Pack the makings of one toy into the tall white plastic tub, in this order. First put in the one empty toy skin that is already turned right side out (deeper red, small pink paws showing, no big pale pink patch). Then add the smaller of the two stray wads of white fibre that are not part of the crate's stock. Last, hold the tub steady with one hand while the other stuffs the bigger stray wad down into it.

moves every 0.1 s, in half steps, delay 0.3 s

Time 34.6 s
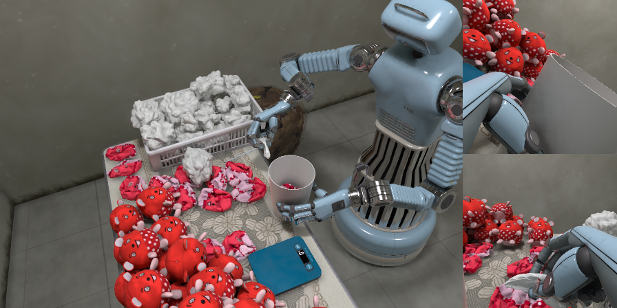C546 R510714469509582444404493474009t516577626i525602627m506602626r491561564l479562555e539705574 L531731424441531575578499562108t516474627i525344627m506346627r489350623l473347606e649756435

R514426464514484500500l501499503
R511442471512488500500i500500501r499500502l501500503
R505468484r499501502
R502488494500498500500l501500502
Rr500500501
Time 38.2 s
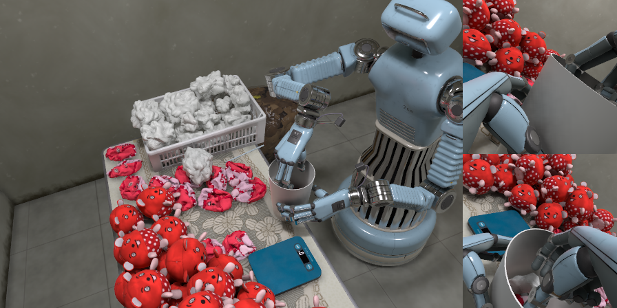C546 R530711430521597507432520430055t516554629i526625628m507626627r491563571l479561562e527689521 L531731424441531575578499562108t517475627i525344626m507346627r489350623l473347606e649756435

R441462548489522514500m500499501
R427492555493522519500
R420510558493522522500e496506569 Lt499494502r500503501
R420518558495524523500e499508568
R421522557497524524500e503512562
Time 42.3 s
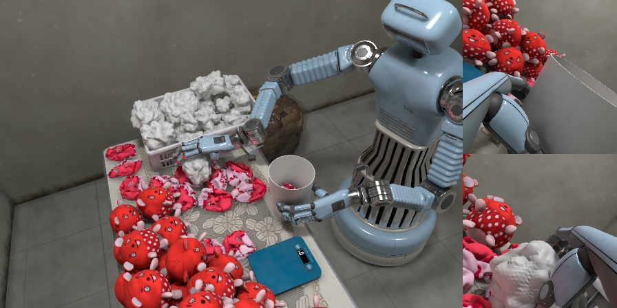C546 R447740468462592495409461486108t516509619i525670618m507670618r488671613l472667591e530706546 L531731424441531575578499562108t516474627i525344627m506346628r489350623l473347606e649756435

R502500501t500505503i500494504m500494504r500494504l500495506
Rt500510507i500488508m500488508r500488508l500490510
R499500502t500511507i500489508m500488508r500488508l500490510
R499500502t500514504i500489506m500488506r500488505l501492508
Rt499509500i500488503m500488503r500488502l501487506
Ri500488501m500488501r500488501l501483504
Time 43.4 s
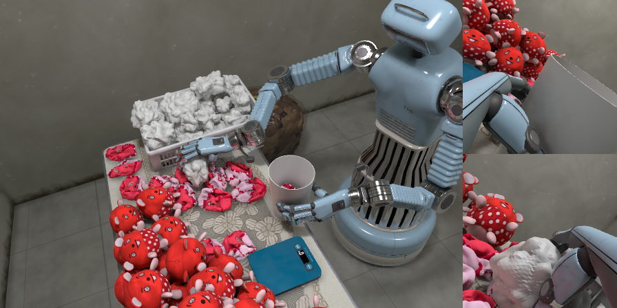C546 R447741469461592494409461486096t516530627i525643627m507643627r489642622l473642607e530706546 L531731424441531575578499562108t516474627i525344627m506346628r489350623l473347606e649756435

R500496500t500507499l500499500
R500472500t500496499i500496500m500497500r500494500l500495500
R503444499498500499500t500499500i500493500m500495500r500490500l500491500
R512422493495498497500t500503501i500492501m500494500e490460512
R525414483492494495500t500506501i500493500e490456512
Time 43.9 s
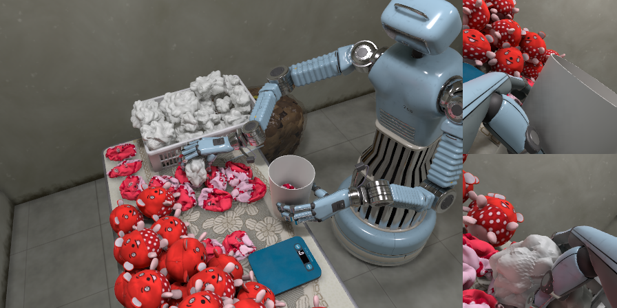C546 R447740469461592495409461486075t516542628i525634627m507634627r489635622l473637606e530705547 L531731424441531575578499562108t516474627i525344627m506346628r489350623l473347606e649756435

R544424471487490491500t500505501m500497500r500497500l500497500e494466513
R557440463480486487500t500503500m500497500r500497500l500497500
R566450459476484485500t500501500r500496500l500496500
R569452459475484484500
R570450461475482484500i500499500m500499500r500497500l500498500
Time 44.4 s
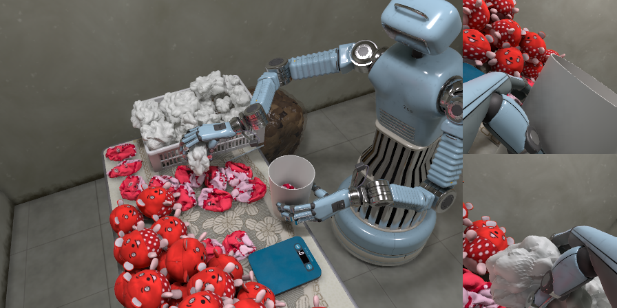C546 R455720463467593484408464484065t516544628i525625627m507627627r489625622l472627606e528697550 L531731424441531575578499562108t516474627i525344627m506346628r488350623l473347606e649756435

R569444466475482484500
R569440470475482484500t500499499l500499500e499480516
R566438471475482484500e499476516
R566436475475482484500l500499500e501484513
R563436479476482485500m500499500r500499500l500499500e501488513
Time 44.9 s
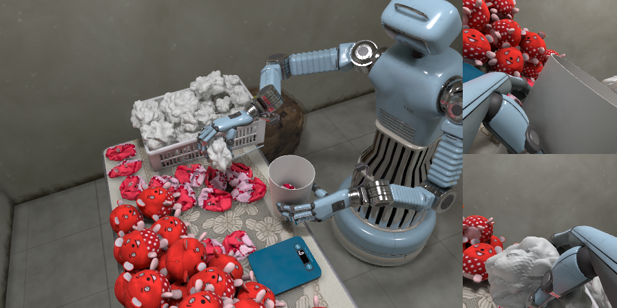C546 R474705452485590458406474477063t516545628i525625627m506625627r489621622l472624606e528693554 L531731424441531575578499562108t516474627i525344627m506346628r488350623l473347606e649756435

R560440481478482486500
R554444482478484486500r500498500l500499500
R544454487481488488500 Lt499494501i500505502m500503501
R531466492488490492500
R517482496493494496500
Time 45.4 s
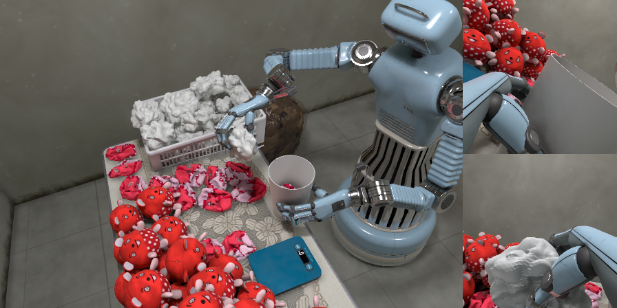C546 R493688445506579438408481466063t516544628i525624627m506624628r489620622l472622606e528690556 L531731424441531575578499562108t516474627i525344627m506346628r488350623l473347606e649756435

hold
R500500500
hold
R504500498
R523500486504498500500
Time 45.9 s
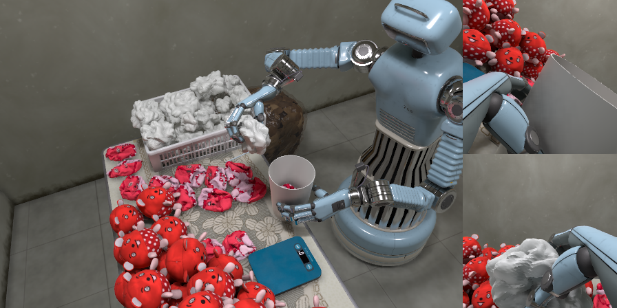C546 R499682443514573433409482462063t516544628i525624627m506624628r489619622l472622606e528689556 L531731424441531575578499562108t516474627i525344627m506346628r488350623l473347606e649756435

R545500474512496500500
R567502462516494501500
R582504453521492501500
R586510451521492501500e489476424
R578518455521492501500
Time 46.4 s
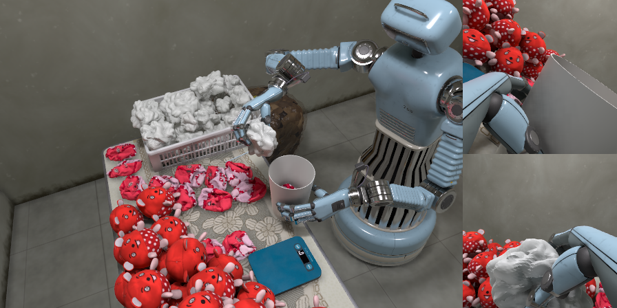C546 R508682438515577439410485459063t516544628i525624627m506624628r489619622l472622606e527688549 L531731424441531575578499562108t516474627i525344627m506346628r488350623l473347606e649756435

R560536465521490501500
R542552475521490501500
R523558486516492501500
R509554494512494500500
R501544498509496501500
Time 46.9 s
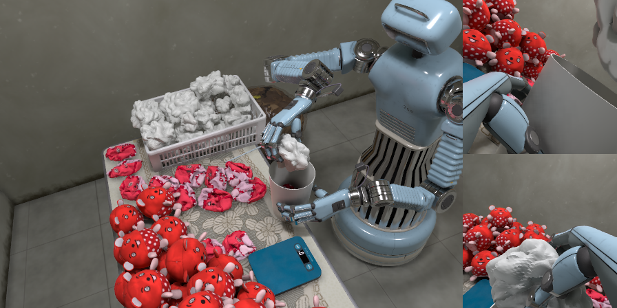C546 R527691428518588457414493450063t516544628i525624627m506624628r489619622l472622606e525685532 L531731424441531575578499562108t516474627i525344627m506346628r488350623l473347606e649756435

R500532500507498500500
R500514500
hold
hold
hold
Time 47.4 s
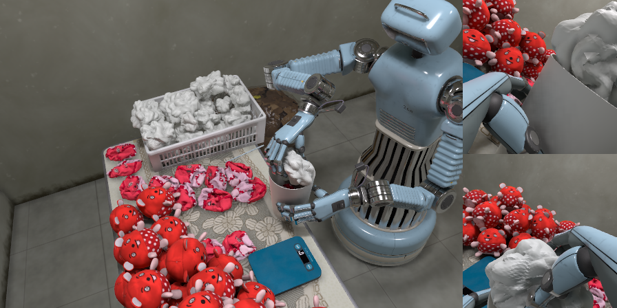C546 R528702427519591464416497447063t516544628i525624627m506624628r489619622l472622606e526689531 L531731424441531575578499562108t516474627i525344627m506346628r488350623l473347606e649756435

hold
Rt500496500i500504501m500504500r500505501l500504501
R502496501t500484498i500520500m500520499r500522501l500522501
R502494501t500476496i500533496m500526498r500533498l500536493 Lt501494501
R500494500t500474494i500533493m500531495r500533497l500532488
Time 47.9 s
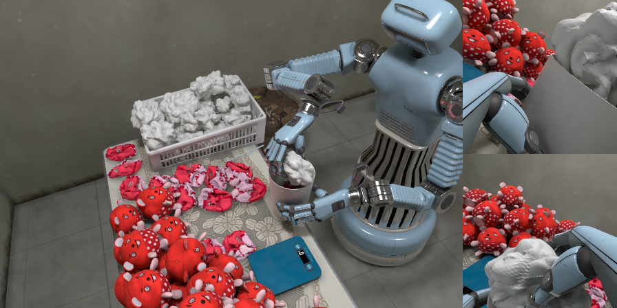C546 R528701427519591464416497447065t516544628i525625628m506625628r489620622l472623606e526689531 L531731424441531575578499562108t516474627i525344627m506346628r488350623l473347606e649756435

R500494500i500519494m500522495r500523495
R500494500502498501500i500508497m500513496r500514495
R501486498507494504500m500505498l500502498
R502474497513490509500l500500501
R505464496516486512500e499454487
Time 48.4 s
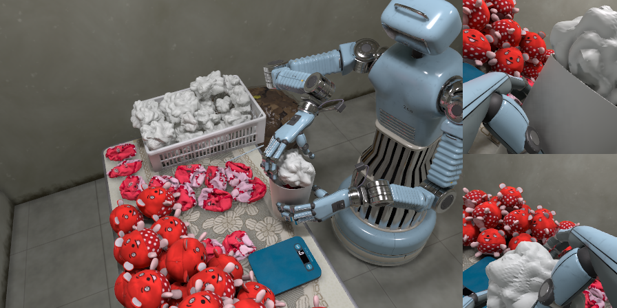C546 R528700427519592465416497446108t516514622i525664622m507663622r489663619l472662596e526688530 L531731424441531575578499562108t516474627i525344627m506346628r488350623l473347606e649756435

R504456493517484514500l500501500
R503452492520482513500
R505454489520482513500
R506456487517484514500
R507462485516486512500
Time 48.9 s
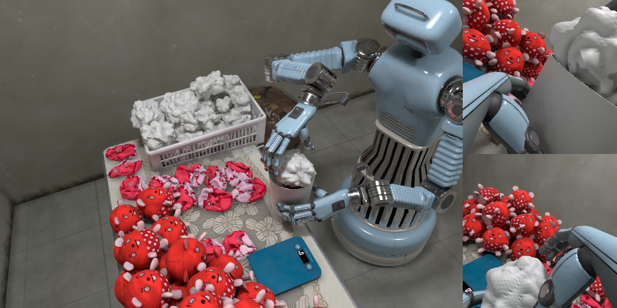C546 R528690426513598482424498435108t516513621i525665622m507665622r489666617l472663596e526676526 L531731424441531575578499562108t516474627i525344627m506346628r488350623l473347606e649756435

R504478490
R502492497502498501500
hold
hold
hold
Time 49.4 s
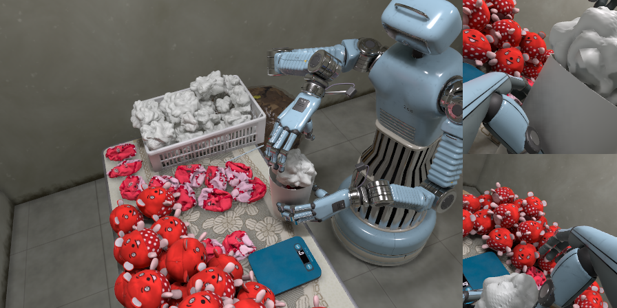C546 R529683424506600494432500427108t516513621i525665622m507665622r489666617l472662596e527669520 L531731424441531575578499562108t516474627i525344627m506346628r488350623l473347606e649756435

Rt511513505i500507497m500504500
Rt546539501i502521488m499518497r499507498l499502498
Rt564572480i503530478m499538486r497520491l494505494
Rt547592451i503526477m498542476r494530482l489507491
Rt496589438i502517480m499531475r493531474l487509487
Rt479554459i501508488m499514484l489510484
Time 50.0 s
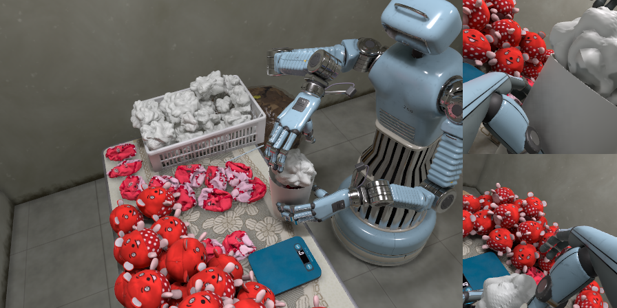C546 R529683424506600494431500427108t548537626i526680614m506678620r488671616l471663595e527669520 L531731424441531575578499562108t516474627i525344627m506346628r488350623l473347606e649756435

Rm500502497r498506493l494505492
Rt492504501i499480520m500492510r500497503l497503496
Rt497493513i496414540m500438543r501473527l500492508
Rt492484523i493372503m500372524r506404539l508446531
Rt480476526i494393454m501365468r509365492l519399510
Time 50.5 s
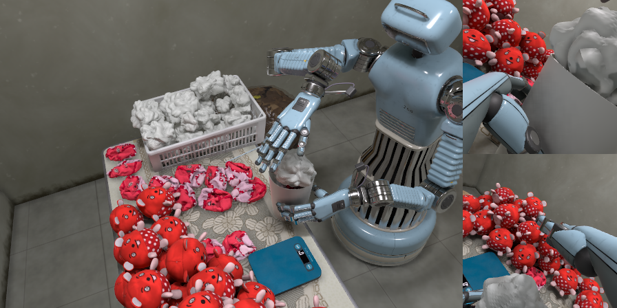C546 R529683424506600494431500427055t564637563i529702590m505715595r481705590l457671585e527669520 L531731424441531575578499562108t516474627i525344627m506346628r488350623l473347606e649756435

Rt477478519m503416438r507392441l520401464
Rl520448443
Rt493496501l507488466
Rt498497501i500500495m500499496r500499494l501499491
R502502501t497497501i500501496m500500497r500499498l500500496
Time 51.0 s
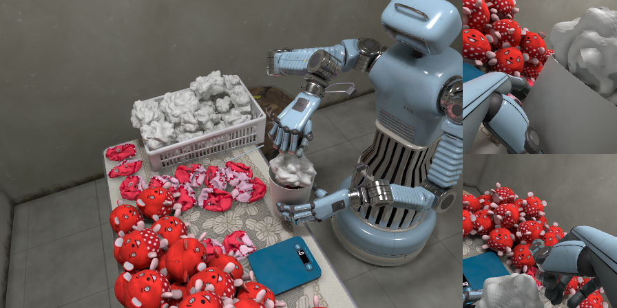C546 R529683424506600494431500427000t542613593i521564576m506564582r490560578l479561581e527669520 L531731424441531575578499562108t516474627i525344627m506346628r488350623l473347606e649756435

R501520503504500498500t499497501i500501497m500500497l501501496
R499542502508500495500t497498500m500500497l501500497
R500558500510500492500t497499499m500500497l500500498
R502566501509500489500t497499499i500502498m500500497l500500499
R502570504509500489500t498499499i500502499
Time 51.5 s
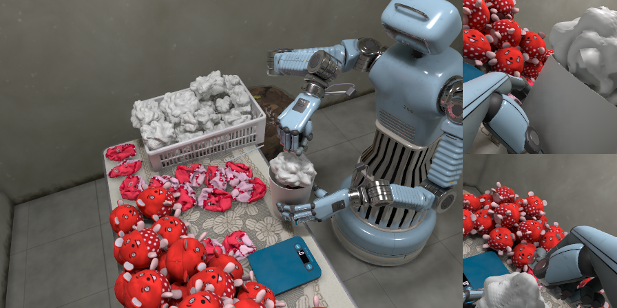C546 R529686424508600496431502427000t540608592i520562575m506563573r491558562l479558558e527671520 L531731424441531575578499562108t516474627i525344627m506346628r488350623l473347606e649756435

R502570504510500492500i500501498m500500498
R502570501509500494500t497500500
R502570501506500494500t497500501i501501497e501528503
R502570501505500496500t497500502e499528509
R502568501504500498500t497501501i501501496
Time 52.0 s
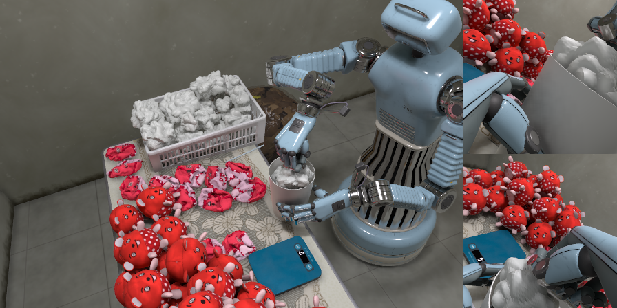C546 R529705425516599505432515428000t540608591i519562575m506563569r491558562l478558557e527680520 L531731424441531575578499562108t516474627i525344627m506346628r488350623l473347606e649756435

R500564500502500497500t497500501
R500556500t497500502
R502544501501500498500
R502528501t497500502i501501495
R502496501t497500502
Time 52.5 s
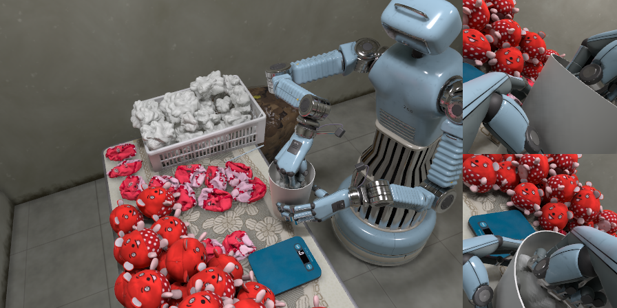C546 R530723425520598509433520429000t540608592i520562575m506563569r491558562l478558557e527689521 L531731424441531575578499562108t516474627i525344627m506346628r488350623l473347606e649756435

R500466500499500502500
R500436500498500503500
R500418500496500502500
R502410501495500504500i501500496
R502412501494500506500e499450494
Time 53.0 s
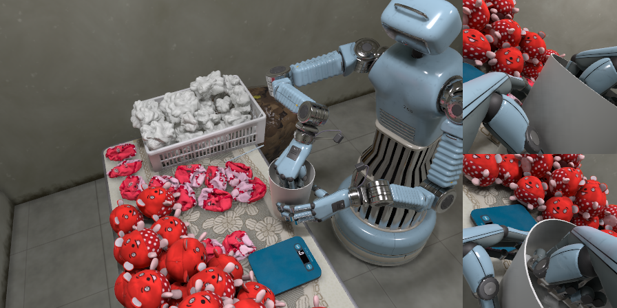C546 R530723426520598509433520429000t540608594i520562575m506563569r491558562l478558557e527687521 L531731424441531575578499562108t516474627i525344627m506346628r488350623l473347606e649756435

R502422501493500507500t497499500
R502438501493500507500i501501497
R502466501t497499499i501501498
R500488500t498499499
Ri500502499
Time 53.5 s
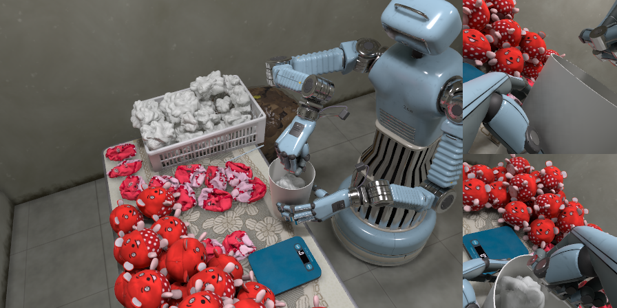C546 R530700425514599503432512428000t540608593i520562575m506563569r491558562l478558557e526676520 L531731424441531575578499562108t516474627i525344627m506346628r488350623l473347606e649756435

Rt498499499
Rt498499498i500502500
Ri500502499
R502502501t498499500
Rt499499501i499502498
Rt499499502i499503497
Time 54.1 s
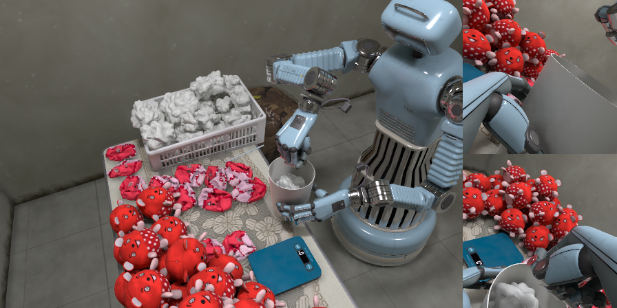C546 R530698425513599502432511428000t540607591i519562575m506563569r491558562l478558557e527675520 L531731424441531575578499562108t516474627i525344627m506346628r488350623l473347606e649756435

hold
Rt499499502i499502497
Rt499499501i499502497
R499496509497502498500t499499502i499502497 Lt500497501i500502501m500501500r500501500
R500490522489506495500i500504495 Lt499500500i500500499m500500501r500500501
R501484536480508490500t499499502i499503496 Lt500502500i500498499m500498499r500498500l500499499
R501478546476510485500t499499503i499503496 Lt500504500i500496498m500496498r500497500l500497498
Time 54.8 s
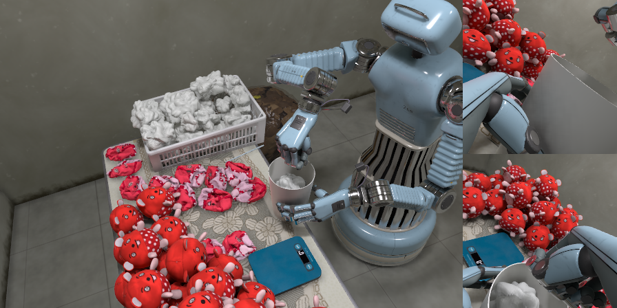C546 R530698426514599501432511428000t541606593i518564571m506563568r491558562l478558557e526676521 L531731424441531575578499562108t516475627i525344627m506346628r488350623l473347606e649756435

R503476552473512483500t500499503i499503496m500499501 Lt500508496i500489494m500489493r500491496l501493494
R503476552471512482500t500499504 Lt500515491i500488492m500487492r500484492l500488488
R502478553471512482500t500499504i499502497 L508496491i500492495r500486492l499490489
R502478553473512483500i499501497 L521488475t500506496m500496497r500490494l499494493
R504478550475512484500i499501497e513508580 L534482458t500502499l499496496
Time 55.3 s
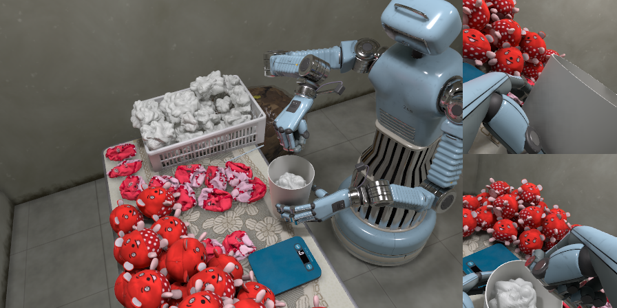C546 R531692437526594476425504434000t542606595i518567566m505563568r491558562l478558557e525681539 L531731424441531575578499562108t516485623i525333621m507335622r488340620l473341600e649756435

R503480547475510484500t499499502i499501497 L545476444
R503484540479508484500i499501497 L548474440
R502488530486508489500i499500499 L542476449
R500492519490506494500t500500501i499502498 L528484463
Rt500500501i499499500 L512492484
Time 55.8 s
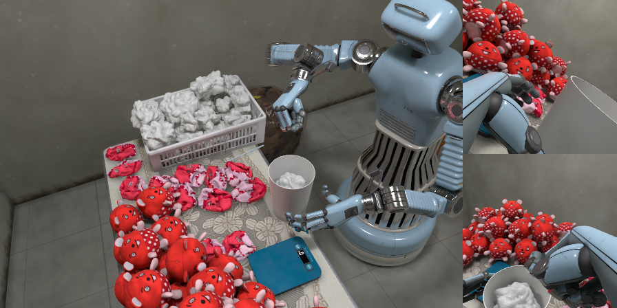C546 R532686449535580451419500442000t542604599i517569563m505562568r491558562l478558557e529684560 L540726412441531575578499562108t516490619i525330619m507331619r488330614l472335594e656753426

Rt500500501i499499500
Rt500500501 L500500500
Rt500500501i500501498
Rt500498503i499500501m500501500
Rt500487514i499501522m500502512r500500507l501499501
Rt495463526i501525554m499524544r499507532l503497519
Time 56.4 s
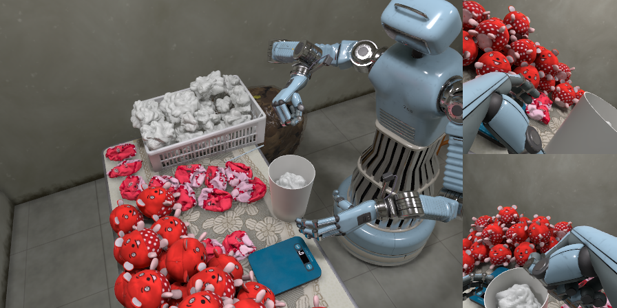C546 R532685451536576447417500444000t543603601i517571561m505562569r491558562l478558557e530684564 L544724407441531575578499562108t516490619i525330619m507331619r488330614l472335593e659752423

Rt481432523i505572560m500559556r496546560l500516551
Rt481441512i504582538m497580540r496586552l495564558
Rt484457500i500556508m500561515r499582525l490598524
Rt491479496i502521497m503537499l495573497
Rt494490497i501509499m502517497r502519496l498532488
Rt496496499r501510497l501509493
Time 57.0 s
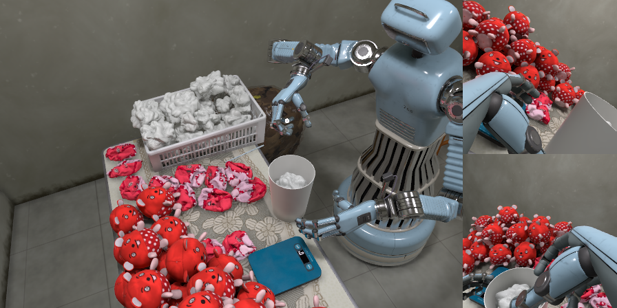C546 R531685451536577447417500444083t525537630i521643627m503629631r487620628l478596620e530684564 L544724407441531575578499562108t516490619i525330619m507331619r488330614l472335593e659752423

Ri501503501r500507498l500506495
Ri501500501l499506495
Ri501499501
Ri501499501
Rt499497499
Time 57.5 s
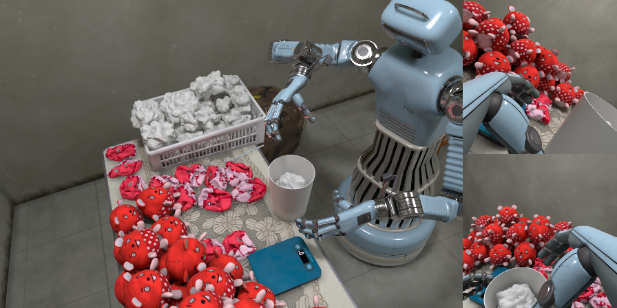C546 R531685451536577447417500444108t517524628i523657626m506655628r489655623l473653605e530684564 L544724407441531575578499562108t516490619i525330619m507331619r488330614l472335593e659752423

hold
Ri501499501
hold
hold
hold
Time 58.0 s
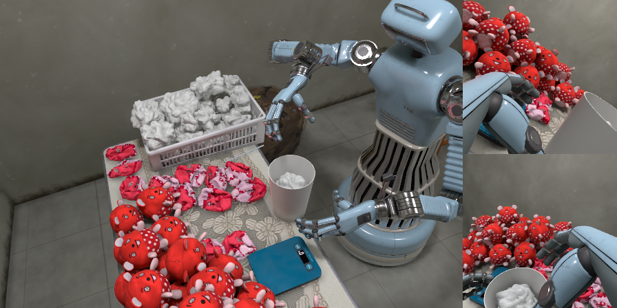C546 R531685451536577447417500444108t517522627i524656627m506655628r489656623l472656603e530684564 L544724407441531575578499562108t516490619i525330619m507331619r488330614l472335593e659752423

hold
hold
hold
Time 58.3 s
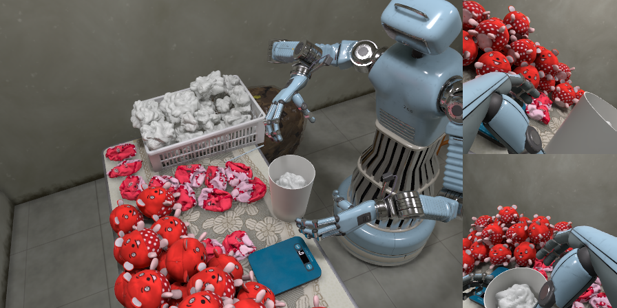C546 R531685451536577447417500444108t517522627i525655627m506655628r489656623l472656603e530684564 L544724407441531575578499562108t516490619i525330619m507331619r488330614l472335593e659752423

hold
hold
hold
hold
hold
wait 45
done
